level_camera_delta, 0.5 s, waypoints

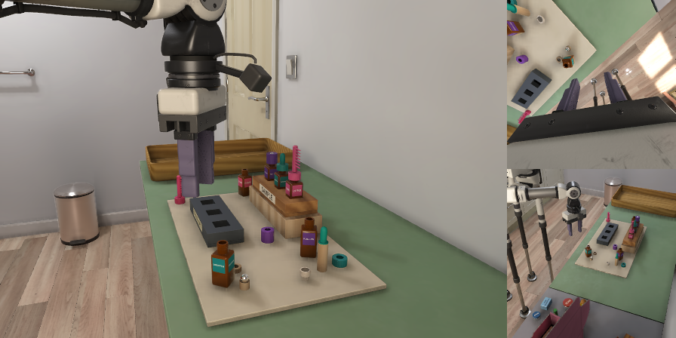R -72 148 475, 0 100 0, -22 0 -97, 46. Base. Camera 355, 0 27 96, 100 0 0

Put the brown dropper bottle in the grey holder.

R523596576500520500500 B500500500
